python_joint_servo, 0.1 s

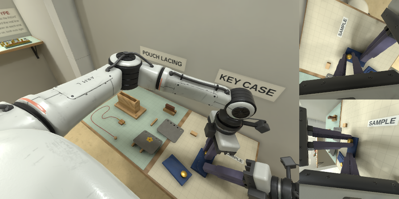R joints 70 47 -101 105 -56 26 -157, 406 2 25, 2 83 -55, -1 -55 -83, 0. L joints 84 14 -96 87 85 -83 -166, 460 21 26, 0 0 -100, -86 -51 0, 19. Torso joints 356. Base. Camera 136 51 510, 59 45 -67, 60 -80 0
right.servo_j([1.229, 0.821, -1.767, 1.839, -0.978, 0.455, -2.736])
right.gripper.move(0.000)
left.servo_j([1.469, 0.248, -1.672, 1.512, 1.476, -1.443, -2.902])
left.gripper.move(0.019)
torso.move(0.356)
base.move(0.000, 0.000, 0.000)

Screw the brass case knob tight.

right.servo_j([1.230, 0.814, -1.774, 1.833, -0.983, 0.457, -2.730])
right.gripper.move(0.005)
left.servo_j([1.468, 0.250, -1.670, 1.507, 1.483, -1.442, -2.954])
left.gripper.move(0.034)
